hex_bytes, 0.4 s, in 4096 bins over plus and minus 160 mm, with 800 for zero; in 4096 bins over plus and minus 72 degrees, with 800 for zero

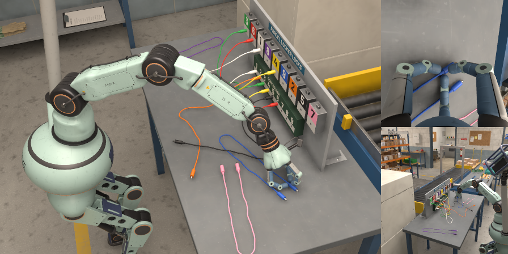R 261 1231 973, 43 82 -38, -28 -28 -92, 16, tips 0 -16 132, 14 8 133, -14 8 132. Base. Camera 2088, -4 70 72, 100 6 0

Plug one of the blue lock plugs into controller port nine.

7FB7F480F800800800F2F8008388097CE7D97FF82F7DD803800800800
